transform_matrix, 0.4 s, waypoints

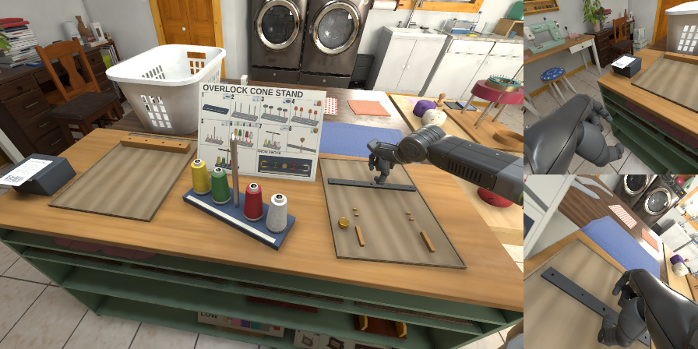R 493 -593 857, 0 1 -100, 90 -43 -1, 22, tips 16 21 106, 17 72 107, 6 44 74, -10 41 66, -21 39 59. L 468 390 933, 24 -40 -88, -87 -50 0, 26, tips 15 -19 124, 15 -75 126, 7 -43 74, -10 -41 66, -21 -39 60. Base. Head -22 36. Camera 117 -33 1337, 69 -30 -66, -37 -93 3
right matrix: 0.435 0.901 -0.001 0.493 0.901 -0.435 0.012 -0.593 0.011 -0.006 -1.000 0.857; gripper: 0.022; thumb: 0.016 0.021 0.106; index: 0.017 0.072 0.107; middle: 0.006 0.044 0.074; ring: -0.010 0.041 0.066; little: -0.021 0.039 0.059
left matrix: 0.441 -0.866 0.238 0.468 -0.766 -0.501 -0.403 0.390 0.468 -0.004 -0.884 0.933; gripper: 0.026; thumb: 0.015 -0.019 0.124; index: 0.015 -0.075 0.126; middle: 0.007 -0.043 0.074; ring: -0.010 -0.041 0.066; little: -0.021 -0.039 0.060
base: 0.000 0.000 0.000
head: -0.381 0.633

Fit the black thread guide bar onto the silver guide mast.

right matrix: 0.457 0.890 0.000 0.496 0.890 -0.457 -0.002 -0.606 -0.002 0.001 -1.000 0.845; thumb: 0.016 0.022 0.106; index: 0.016 0.072 0.108
left matrix: 0.440 -0.866 0.238 0.468 -0.765 -0.501 -0.404 0.390 0.469 -0.004 -0.883 0.933; index: 0.015 -0.076 0.125; middle: 0.007 -0.044 0.073
base: 0.000 0.000 0.001
